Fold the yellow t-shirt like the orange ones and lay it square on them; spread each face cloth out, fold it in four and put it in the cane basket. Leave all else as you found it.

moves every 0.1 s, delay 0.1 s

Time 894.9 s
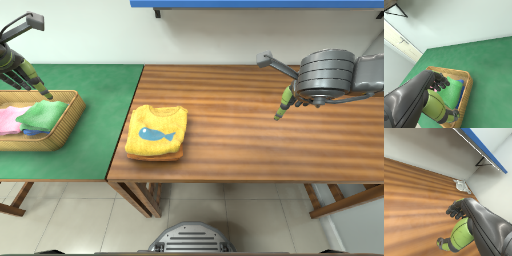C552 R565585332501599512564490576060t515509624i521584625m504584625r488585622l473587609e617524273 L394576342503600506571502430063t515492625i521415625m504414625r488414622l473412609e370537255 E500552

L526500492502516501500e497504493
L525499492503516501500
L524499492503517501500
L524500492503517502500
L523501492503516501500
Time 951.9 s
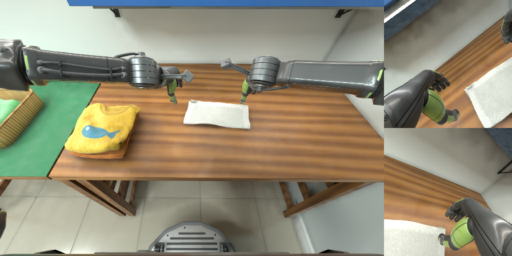C552 R550604367496599514547489588043t515518624i521576625m504576625r487577622l473579609e602541295 L485598364513597518482520404061t515491624i521415626m504415625r488416622l472413609e406534299 E500552

R501499491498515501500 L481489485499501501500
R501499491498516501500 L481489485499501501500
R501500492498516501500 L481489485499501501500
R501500492498516500500 L480489485e483492483
R501500492499515501500 L479489485500501501500
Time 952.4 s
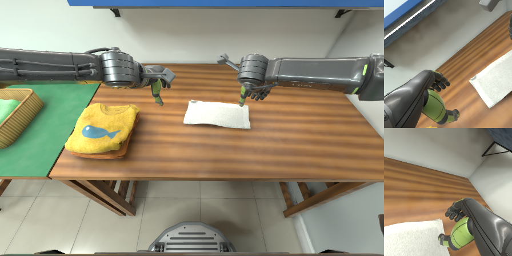C552 R550605362498599511571493570044t515517624i521576625m504576625r487577622l473579609e597541298 L475592356512598516479519404061t515491624i521415626m504415625r488416622l472413609e396531291 E500552

R501500493499515501500 L478489485
R501500494499515501500 L477490486499500501500
R500500495499515501500 L476490487
R501501495499516501500 L475491486
R500502495499516501500 L474492486
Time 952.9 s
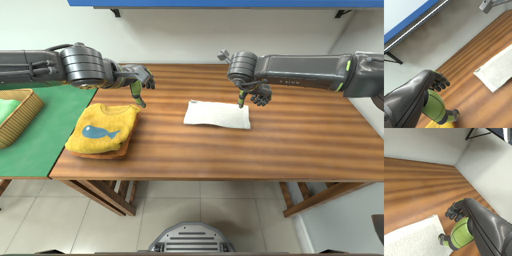C552 R551605359499600510588496547044t515517624i521576625m504576625r487577622l473579609e592542302 L462587348511598516478518404061t515491624i521415626m504415625r488416622l472413609e385530280 E500552

R500502496499515501500 L471492486e480505471
R500503497500515501500e488498505 L469492486e480506469
R501505497500515501500e487493505 L467493486500499500500
R500505497500515501500e486492505 L465493487
R501506497500515501500e485496506 L463494487499498500500
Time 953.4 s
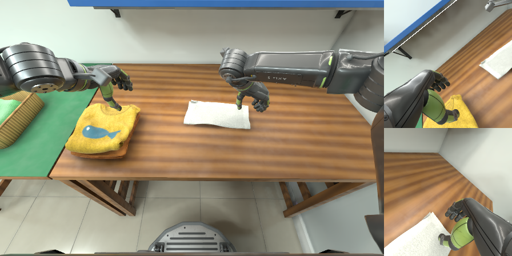C552 R551608357500600509598498519044t515517624i521576625m504576625r487577622l473579609e586542305 L446583341511598516479518404061t515491624i521415626m504415625r488416622l472413609e374534263 E500552

R501507498500515501500e487499505 L463493487500498500500
R501507498500514501500e489500504 L465494489500498500500
R501506498500512501500e489499504 L469495490
R501504499500509501500e491498503 L477496493500499501500
R501502500500506500500e494501502 L484497495500499501500
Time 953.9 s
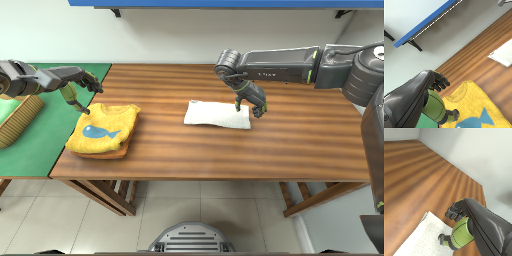C552 R551612357501600508600500493044t515517624i521576625m504576625r487577622l473579609e580541307 L426581335511598516482518403061t515491624i521415626m504415625r488416622l472413609e367544246 E500552

R501500500500503500500 L493497497
hold
L501499499
hold
hold
hold
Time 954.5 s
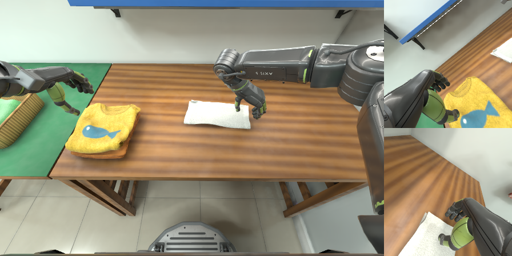C552 R551612357501600508599500487044t515517624i521576625m504576625r487577622l473579609e578541307 L422580334510598516483518403061t515491624i521415626m504415625r488416622l472413609e366547242 E500552

R502500499
L502498499
hold
R501499499
hold
L501499499
R501501499
R501504499
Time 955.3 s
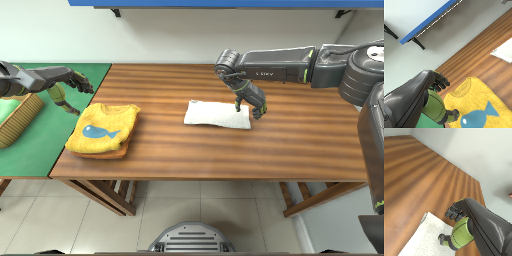C552 R552613357501600508599500487044t515517624i521576625m504576625r487577622l473579609e579541307 L422580334510598516483518403061t515491624i521415626m504415625r488416622l472413609e366547242 E500552

R501508499
R501511500
R502512500
R502511500
R501509499
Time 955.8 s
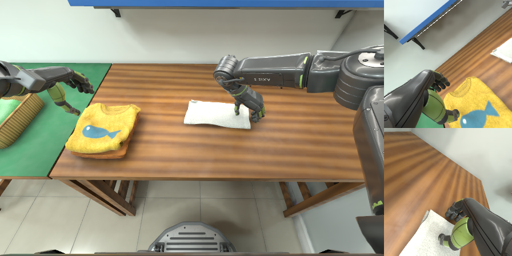C552 R552618357501600508599500487044t515517624i521576625m504576625r487577622l473579609e578544308 L422580334510598516483518403061t515491624i521415626m504415625r488416622l472413609e366547242 E500552

R501508499
R501508499
R502506499
R502505499t501499501
R502504499
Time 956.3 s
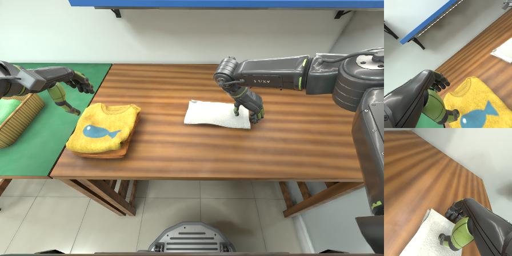C552 R552619358500600509599501487043t514518624i521576625m504576625r487577622l473579609e579545309 L422580334510598516483518403061t515491624i521415626m504415625r488416622l472413609e367547243 E500552

hold
R501504499
hold
R501504499t502500501
hold
R501503499
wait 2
Rt501506500i500495500m500495500r500495500l500496500
R499504499
Rt500506499m500495500r500495500l500496500
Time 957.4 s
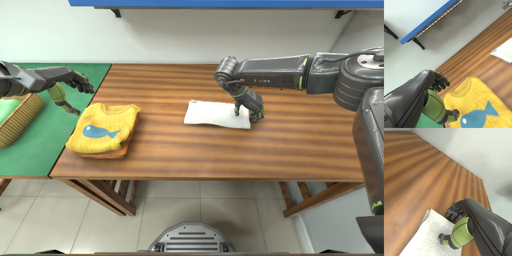C552 R552619357500600509599501487042t515518625i521575625m504575625r487576622l473578609e579545308 L422580334510598516483518403061t515491624i521415626m504415625r488416622l472413609e366547243 E500552

R499503499t500506499i500496500m500495500r500495500l500496500
R499503499i500496500m500495500r500495500l500496500
R499504499i500496500m500495500r500495500l500496500
R499503499t500504500i500496500m500495500r500495500l500495500
R499503499i500496500m500495500r500495500l500495500
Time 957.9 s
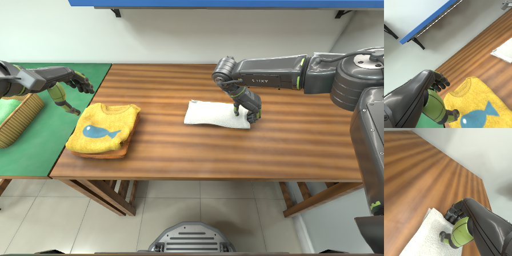C552 R550619357501600509599501487029t514523624i521568625m504567625r487568622l473571609e577545309 L422580334510598516483518403061t515491624i521415626m504415625r488416622l472413609e367547243 E500552

R499503499t501503500i500496500m500495500r500494500l500495500
R498503499t501504500i500495500m500495500r500494500l500495500
R498504499i500495500m500495500r500494500l500494500
R498504499t500503501i500495500m500495500r500494500l500494500
R498503499t500503501i500495500m500495500r500494500l500494500
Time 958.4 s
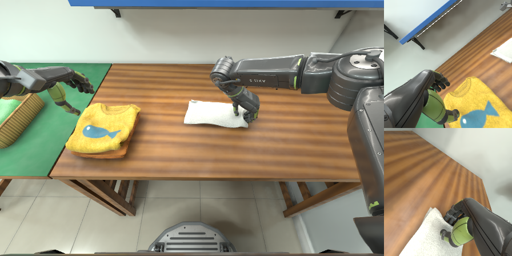C552 R549619358501600509599500487017t515528624i521562625m504560625r487559622l472563610e576545309 L422580334510598516483518403061t515491624i521415626m504415625r488416622l472413609e366547243 E500552

R498503499t500504501i500495500m500495500r500494500l500494500
Rt500505500i500494500m500494500r500494500l500494500
R500504499t500505500i500494500m500494500r500494499l500494500
Ri500493500m500493499r500495499l500494500
R500503499t500502499i500492498m500492498l500495500
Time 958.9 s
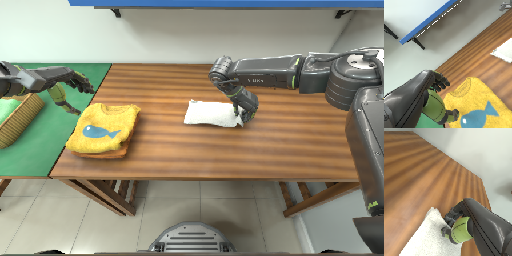C552 R548619358501600509599500487007t515532625i521555627m504554627r487550622l472553610e575545309 L422580334510598516483518403061t515491624i521415626m504415625r488416622l472413609e367547243 E500552

Rt501511497m500494497
Rt503528490i499486494m501490495
Rt505542481i498480490m501487493
Rt506546476i497477488m502486492
Rt506546476m502485492
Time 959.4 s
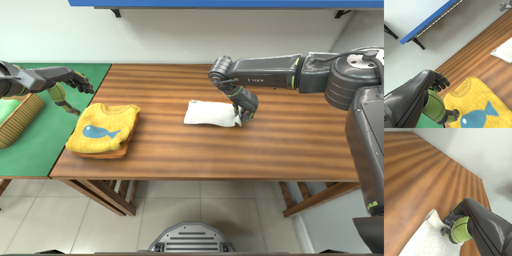C552 R548618358501600509599500487003t515533625i522550626m503551627r487548622l472549610e575545309 L422580334510598516483518403061t515491624i521415626m504415625r488416622l472413609e366547243 E500552

hold
Ri497474487
hold
R501499500500500500500
R499498500m500484491
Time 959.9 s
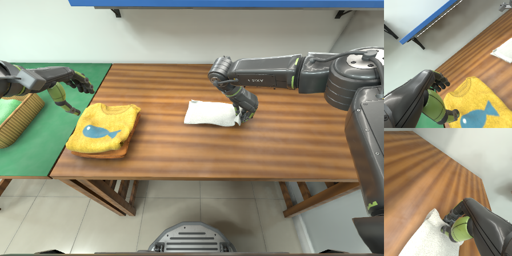C552 R548619358501600509599500487001t516535625i522552626m505552627r487548621l472549610e575545309 L422580334510598516483518403061t515491624i521415626m504415625r488416622l472413609e367547243 E500552

R497497500
R494492499
R492488500
R492487500
R492487500
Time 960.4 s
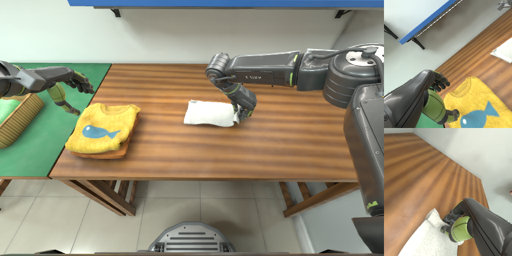C552 R545616358501600509599500487001t516535625i522552626m505552627r487547621l472549610e573544309 L422580334510598516483518403061t515491624i521415626m504415625r488416622l472413609e366547242 E500552

R491487500
R490488501e487488501
R490489501e486487501
R490489501e487491501
R490490500
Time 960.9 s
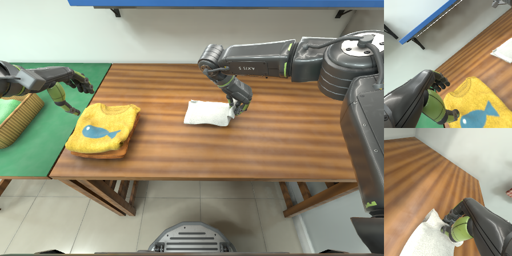C552 R540609359501600509599500487001t516535625i522552626m505552627r487547621l472549610e568539310 L422580334510598516483518403061t515491624i521415626m504415625r488416622l472413609e366547242 E500552

R489490500
R489490501500500500500
R489491501
R490492500
R491493500
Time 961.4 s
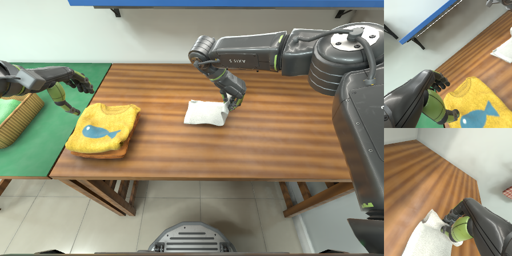C552 R533604359501600508599500487001t516535625i522552626m505552627r487547621l472549610e562537310 L422580334510598516483518403061t515491624i521415626m504415625r488416622l472413609e366547242 E500552

R494495500
R497497500
hold
hold
hold
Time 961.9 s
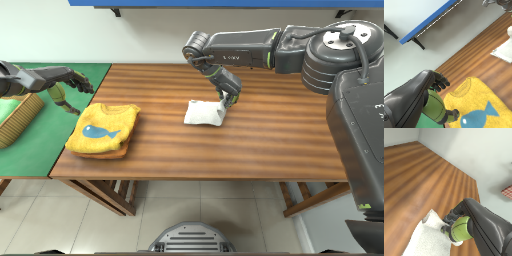C552 R530602360501600508599500487001t516535625i522552626m505552627r487547621l472549610e559536310 L422580334510598516483518403061t515491624i521415626m504415625r488416622l472413609e367547242 E500552

R497499499
R493499499
R489499500
R487499501
R486499500
R487500500
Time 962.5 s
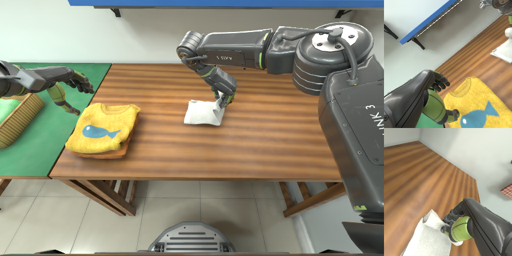C552 R526602360501600508599500487001t516535625i522552626m505552627r487547621l472549610e555537311 L422580334510598516483518403061t515491624i521415626m504415625r488416622l472413609e367547242 E500552

R487500500
R487501500500499501500
R488504500501500502500
R489507501501500503500e491511502
R490508501501500503500e494515502
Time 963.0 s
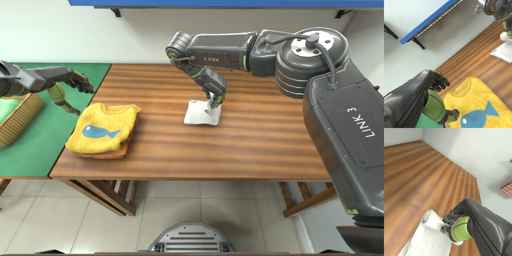C552 R518604361500600509599501487001t516535625i522552626m505552627r487547621l472549610e548539311 L422580334510598516483518403061t515491624i521415626m504415625r488416622l472413609e367547243 E500552

R490510500500500503500e495517501
R491510500500500503500e495517501
R492510500501500503500e497517501
R493509499501500504500e499513501
R494509499501500504500e499512501
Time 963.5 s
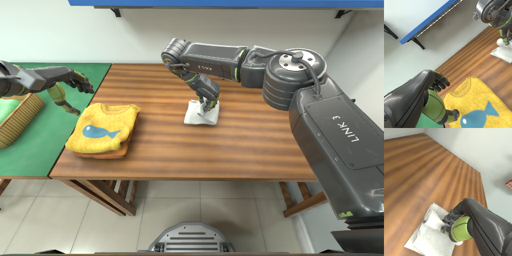C552 R512609361495599509599506487001t516535625i522552626m505551627r487547621l472549610e546548311 L422580334510598516483518403061t515491624i521415626m504415625r488416622l472413609e367546242 E500552

R497506499
R499504499500500502500
R499501499
hold
hold
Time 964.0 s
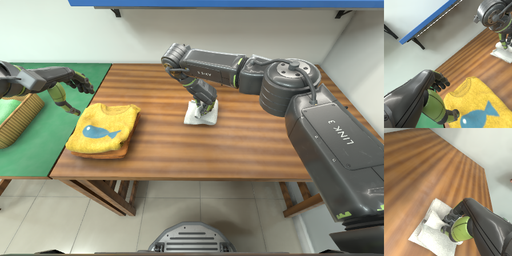C552 R510613361490599510599511487001t516535625i522552626m505551627r487547621l472549610e546552311 L422580334510598516483518403061t515491624i521415626m504415625r488416622l472413609e367547242 E500552

hold
Rt504538480i497479490m500488493r500503501l499503500
Rt501515493i499499498m499506498r499513502l497514502
Rt500485500i499523501m500524500r499530502l498528502
Rt500472500i499527499m500532500r499529500l501533499
Rt500468500i499529498m502526499r501519499
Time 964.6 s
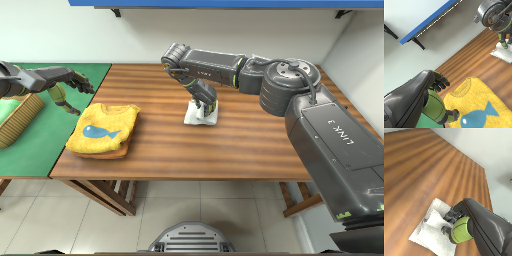C552 R510613361490599510599511487018t515531624i521564627m503566627r486568624l469569612e546552311 L422580334510598516483518403061t515491624i521415626m504415625r488416622l472413609e367547242 E500552

Rt500482499i500516498r502510498
Rt500496499i500506499m501504499r501506499l501504499
Rt500502500
hold
R499499499r500501500
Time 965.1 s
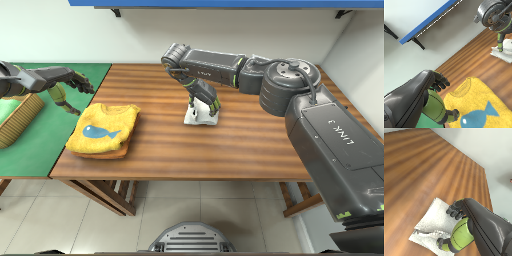C552 R510613361490599510599511487061t515509624i521585625m504585625r487584622l472587609e546552311 L422580334510598516483518403061t515491624i521415626m504415625r488416622l472413609e367547242 E500552

R498499500
R497499500
R497499499
R497499499
R498498499
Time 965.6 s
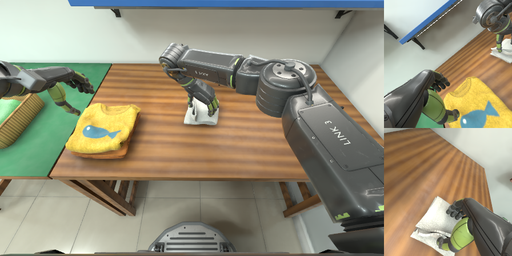C552 R508613362490599510599511487060t515509624i521585625m504585625r487585622l472587609e544552311 L422580334510598516483518403061t515491624i521415626m504415625r488416622l472413609e367547242 E500552

R498498499
R498498500
R498499500
R498499499
R498499499
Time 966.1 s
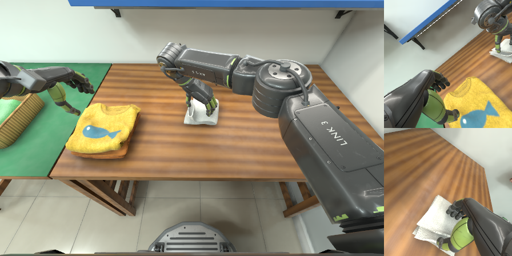C552 R506613362490599509599511487060t515509624i521585625m504585625r487585622l472587609e542552311 L422580334510598516483518403061t515491624i521415626m504415625r488416622l472413609e367547242 E500552

R498498499
R498498500
R498498500
R498499499
R497499499
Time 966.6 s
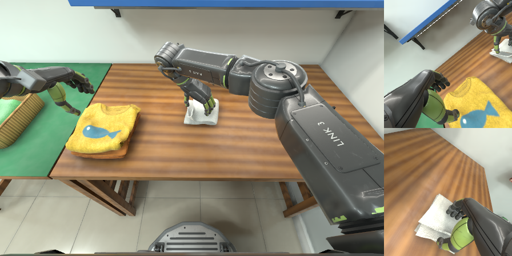C552 R505613362490599510599511487060t515509624i521585625m504585625r487585622l472587609e540552311 L422580334510598516483518403061t515491624i521415626m504415625r488416622l472413609e367547242 E500552

R497499499
hold
hold
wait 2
R499498498501500502500
R496497496501500504500
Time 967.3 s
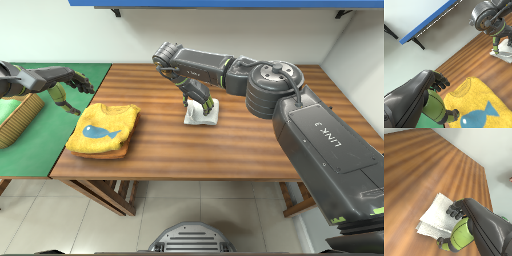C552 R504613362490599510599511487060t515509624i521585625m504585625r487585622l472587609e539552310 L422580334510598516483518403061t515491624i521415626m504415625r488416622l472413609e367547243 E500552

R493496494501499506500
R491496493501499507500
R491497494501500506500
R489498495501500505500
R488499496501500504500
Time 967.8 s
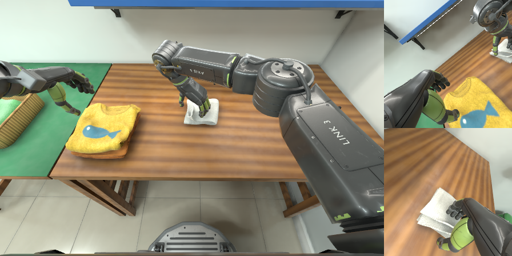C552 R499611360481597511597521488060t515509624i521585625m504585625r487585622l472587609e543551311 L422580334510598516483518403061t515491624i521415626m504415625r488416622l472413609e367547243 E500552

R487500496500500504500
R487499497
R487499498
R487499499
R487500500
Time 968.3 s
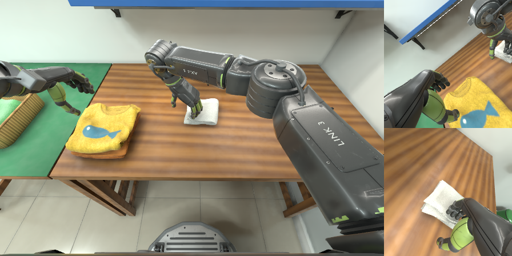C552 R491611359476596512596526488060t515509624i521585625m504585625r487585622l472587609e538552310 L422580334510598516483518403061t515491624i521415626m504415625r488416622l472413609e367547242 E500552

R489500500
R491498499
R494494499501500499500
R496490499500500498500
R497487499500500498500
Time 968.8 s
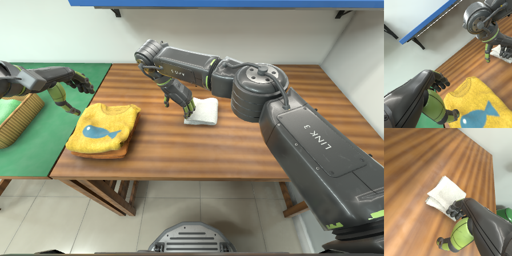C552 R485611359476596512596525488060t515509624i521585625m504585625r487585622l472587609e531552308 L422580334510598516483518403061t515491624i521415626m504415625r488416622l472413609e367546243 E500552

R498486499500500498500
R499488499500500498500
R500492499500500498500
R501495499
hold
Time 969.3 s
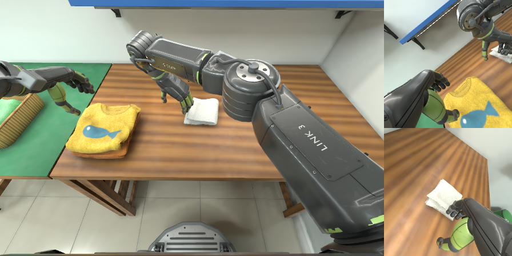C552 R484605359480597511597521488060t515509624i521585625m504585625r487585622l472587609e526549306 L422580334510598516483518403061t515491624i521415626m504415625r488416622l472413609e367546243 E500552

hold
hold
R508495496500498499500 L501498499500499500500t500494501i500504500m500505501r500505500l500506500
R516492493500496497500 L502498499
R526488490500494496500 L503498499499498500500t500495500m500505500
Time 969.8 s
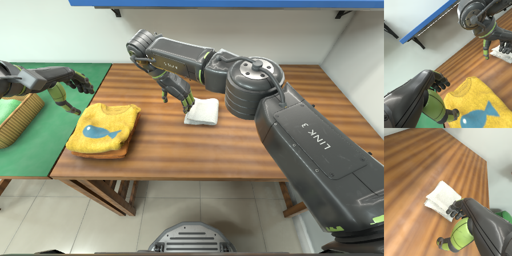C552 R486604358482598511598519490060t515509624i521585625m504585625r487585622l472587609e528548307 L422580334510598516484518403056t515488625i521417626m504418625r488418622l472417609e367546243 E500552

R532486488499493495500 L503498499499497500500t500497500m500501500r500502500
R535484488499492495500 L503497499500497500500t500486498i500508499m500504499
R534486487500491495500e537483503 L503498499500496500500t500496500i500503500m500502500
R534488487500490495500e536476499 L503498500499495500500t499503500i500501500m500501500
R535489487499490495500e532471496 L504499500499495501500
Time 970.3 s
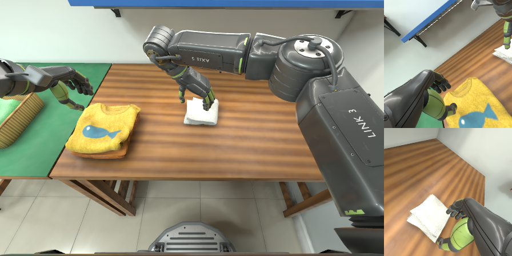C552 R503597352489599509599511505060t515509624i521585625m504585625r487585622l472587609e548541311 L423580334509598515490516402040t516478624i521423625m504423625r488421622l472419609e367545244 E500552

R536489487499489495500e531467492 L506499500499494501500m500499500
R538490487500488495500e533471490 L508500500498493500500t500502500
R539491487500486495500e538484491 L510499502499491500500
R539492487500485496500e542494491 L511499503499490500500
R539492487500486496500e541494488 L513500503499489500500
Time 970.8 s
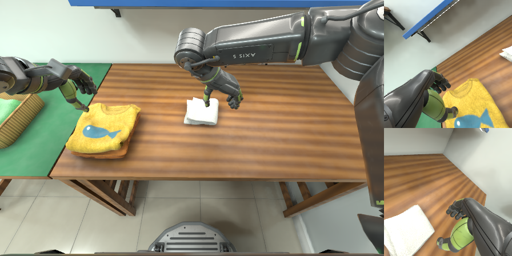C552 R525592345496600507595501531060t515509624i521585625m504585625r487585622l472587609e572527306 L427580336507599514505514401048t515485624i521422626m504422625r488421622l472419609e369539252 E500552

R538493488501486496500e539492485 L514501504498489500500
R536494489501487496500 L514500504498488500500
R534496490501488497500 L514500504499488500500
R531497492501489497500 L516501504499488500500
R529498493501490498500 L517501505498487499500
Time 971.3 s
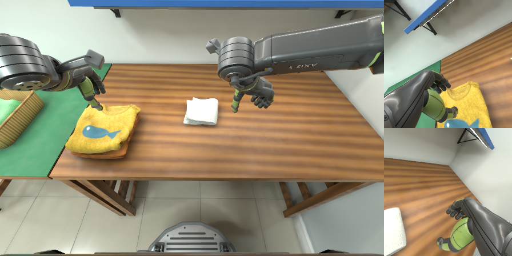C552 R543590340500600509586495551060t515509624i521585625m504585625r487585622l472587609e588524299 L433581338504599512525511404048t515485624i521422626m504422625r488421622l472419609e374532262 E500552

R529499493501490498500 L519502506497487499500
R530499493501491498500 L520504507497487499500
R529499494501491499500 L522505508498486499500e529484531
R528499494501491499500 L524506508497485498500
R526499494501492499500 L526507509497484498500
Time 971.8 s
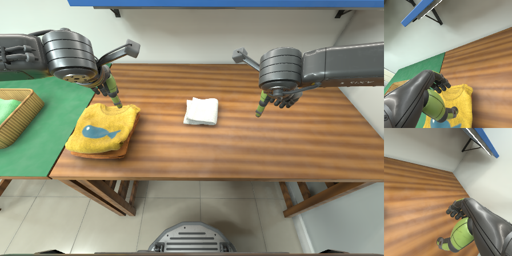C552 R560589337502599511574492567060t515509624i521585625m504585625r487585622l472587609e609526284 L446584342504600508551505414048t515485624i521422626m504422625r488421622l472419609e389522281 E500552

R524499495501492499500 L526508510498484497500
R522499496501493499500 L527509511498485497500
R519498496501494499500 L527510510497484497500
R514499496501496500500 L528510510498484497500e538501525
R510499497500497500500 L528510511498485497500e537503522
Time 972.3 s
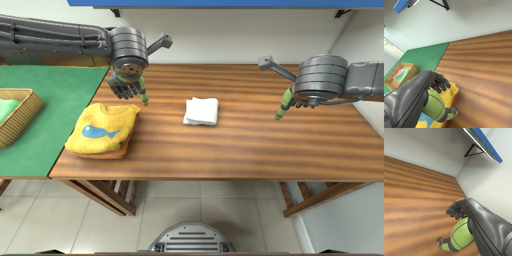C552 R570589335502599512565490575060t515509624i521585625m504585625r487585622l472587609e618530274 L459589347507600505573498432048t515485624i521422626m504422625r488421622l472419609e404522294 E500552

R505499498 L527510512498485497500e537506520
L527511512498485497500
L529511514498485496500
L531512515499484496500
L532513515499484496500
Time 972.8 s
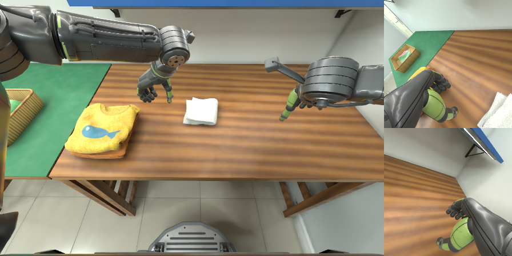C552 R572589335501599512564490576060t515509624i521585625m504585625r487585622l472587609e621532270 L475595355512599503589491456048t515485624i521422626m504422625r488421622l472419609e425526305 E500552

L532514515499485496500
L531515514500486496500
L529517511500488497500
L525518508500490497500
L520517505500492498500e527522501
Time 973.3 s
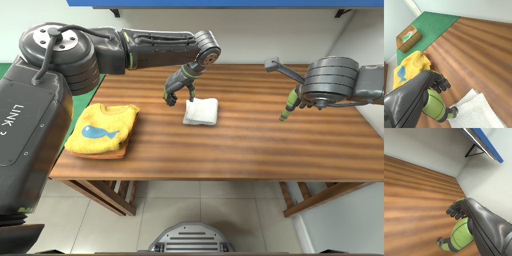C552 R572589334501599512564490576060t515509624i521585625m504585625r487585622l472587609e620532270 L493604362517598505597485481048t515485624i521422626m504422625r488421622l472419609e447537310 E500552

L514513503500494498500e519522501
L509510501
L504505500501499500500
hold
hold
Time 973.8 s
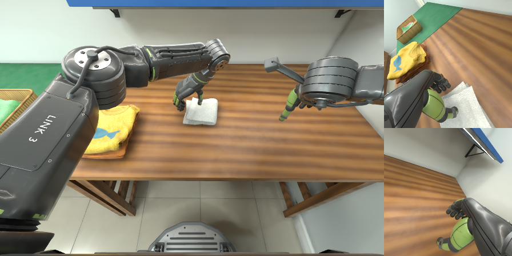C552 R572589334501599512564490576060t515509624i521585625m504585625r487585622l472587609e620532270 L499610364518598506598483488048t515485624i521422626m504422625r488421622l472419609e456546310 E500552

hold
hold
hold
R498498499 L497499499
hold
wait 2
